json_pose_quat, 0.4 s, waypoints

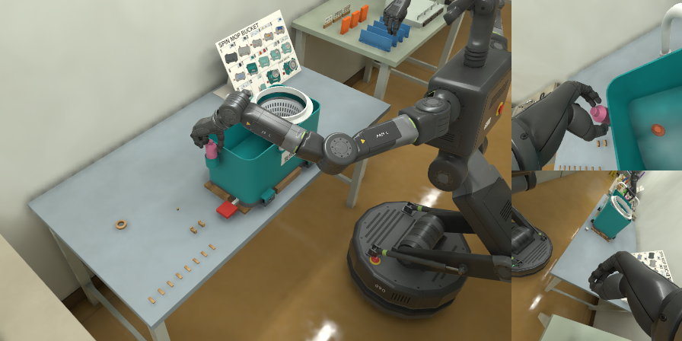R 453 -322 986, 0 -1 -100, 6 100 -1, 0, tips 16 43 124, 24 52 125, 6 49 125, -10 42 60, -21 40 55. L 556 649 942, 0 -1 -100, -96 -27 0, 44, tips 16 -16 124, 24 -75 126, 7 -76 125, -10 -41 59, -22 -41 53. Base. Camera -223 1315 1848, 47 -53 -71, -75 -66 0
{"right": {"position": [0.453, -0.322, 0.986], "rotation": [0.000, -0.029, -1.000, 0.003], "gripper": 0.000, "thumb": [0.016, 0.043, 0.124], "index": [0.024, 0.052, 0.125], "middle": [0.006, 0.049, 0.125], "ring": [-0.010, 0.042, 0.060], "little": [-0.021, 0.040, 0.055]}, "left": {"position": [0.556, 0.649, 0.942], "rotation": [0.003, 0.796, -0.605, 0.004], "gripper": 0.044, "thumb": [0.016, -0.016, 0.124], "index": [0.024, -0.075, 0.126], "middle": [0.007, -0.076, 0.125], "ring": [-0.010, -0.041, 0.059], "little": [-0.022, -0.041, 0.053]}, "base": [0.000, 0.000, 0.000]}

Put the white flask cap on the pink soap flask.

{"right": {"rotation": [0.000, -0.029, -1.000, 0.002], "thumb": [0.016, 0.045, 0.123], "index": [0.024, 0.049, 0.125]}, "left": {"position": [0.555, 0.650, 0.965], "gripper": 0.049, "thumb": [0.015, -0.015, 0.124], "index": [0.024, -0.079, 0.126], "middle": [0.007, -0.079, 0.125], "ring": [-0.010, -0.041, 0.065], "little": [-0.022, -0.040, 0.058]}}
